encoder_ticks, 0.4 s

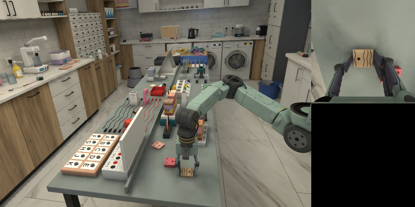R joints 19 107 -88 114 -73 85 -26, 570 281 19, 0 0 -100, 86 50 0, 58. Torso joints 618. Base. Camera 171 870 631, 63 -67 -39, -74 -66 -6
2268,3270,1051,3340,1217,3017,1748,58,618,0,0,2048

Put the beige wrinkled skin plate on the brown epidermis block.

2267,3270,1051,3341,1217,3016,1750,40,618,0,0,2048
